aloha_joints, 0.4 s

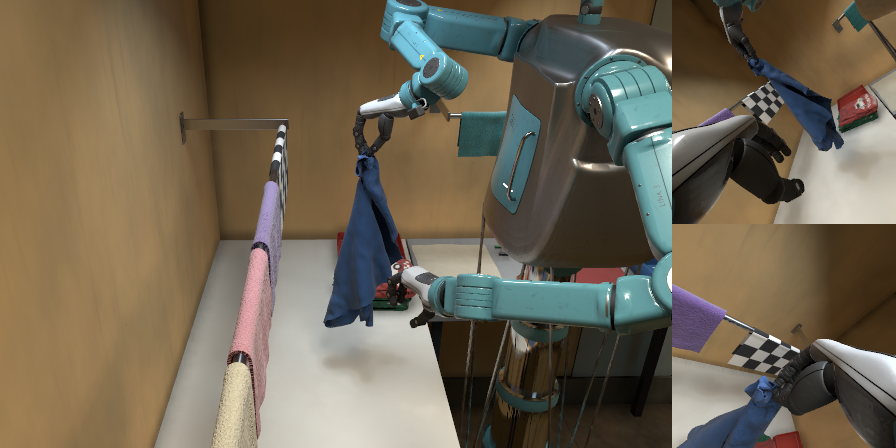R joints 100 5 -100 113 62 -115 135, 401 -31 568, 19 -11 -97, 82 -52 22, 0, tips 15 42 123, 21 56 125, 4 54 124. L joints -14 56 -17 112 104 -30 -68, 332 221 352, 23 -36 -90, -49 76 -43, 37, tips 15 -21 124, 21 -73 126, 4 -73 125. Torso joints 622. Base. Camera 453 1142 986, 1 -89 -45, -100 -1 0
[-0.247, 0.986, -0.296, 1.960, 1.808, -0.523, -1.186, 0.38, 0.015, -0.021, 0.124, 0.021, -0.073, 0.126, 0.004, -0.073, 0.125, 1.751, 0.082, -1.747, 1.973, 1.079, -2.008, 2.361, 0.00, 0.015, 0.042, 0.123, 0.021, 0.056, 0.125, 0.004, 0.054, 0.124, 0.622, 0.000, 0.000, 0.000]

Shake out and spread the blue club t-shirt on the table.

[-0.310, 0.912, -0.274, 1.937, 1.841, -0.495, -1.294, 0.38, 0.015, -0.021, 0.124, 0.021, -0.072, 0.126, 0.004, -0.073, 0.126, 1.821, -0.016, -1.813, 1.817, 1.302, -2.018, 2.554, 0.00, 0.017, 0.056, 0.117, 0.020, 0.044, 0.120, 0.004, 0.052, 0.122, 0.623, 0.000, 0.000, 0.000]
